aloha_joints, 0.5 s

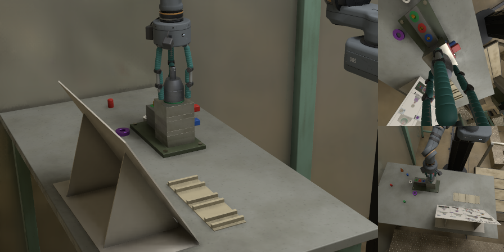R joints 81 -66 59 56 -22 77 42, 558 -282 156, 0 0 -100, -98 -19 0, 68. Torso joints 869. Camera 1237 1213 719, -40 -83 -38, -90 44 -2
[1.412, -1.149, 1.021, 0.979, -0.378, 1.347, 0.736, 0.53, 0.869]

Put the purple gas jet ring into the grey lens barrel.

[1.352, -1.054, 0.889, 0.923, -0.437, 1.556, 0.621, 0.53, 0.869]
